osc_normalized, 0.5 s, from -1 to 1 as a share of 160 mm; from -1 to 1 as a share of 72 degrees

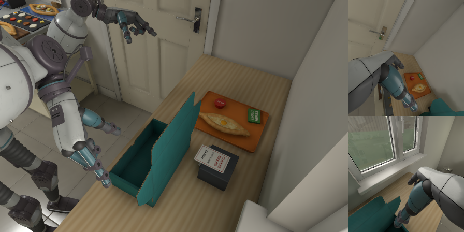R 614 -140 331, 53 7 -84, 13 -99 0, 83, tips 21 -14 152, 22 125 154, 8 54 93. L 558 434 321, 70 -55 -45, -53 -83 17, 83, tips 21 14 152, 22 -125 154, 8 -54 93. Base. Camera 788 -411 783, -7 67 -74, 99 13 3

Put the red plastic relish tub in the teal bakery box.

[-0.005, 0.004, -0.036, -0.001, 0.006, -0.001, -0.40, 0.000, 0.000, 0.000, 0.000, 0.000, 0.000, 0.000, 0.000, 0.000, 0.001, 0.001, -0.031, -0.001, 0.011, 0.000, -0.41, 0.000, 0.000, 0.000, 0.000, 0.000, 0.000, 0.000, 0.000, 0.000, 0.000, 0.000, 0.000]
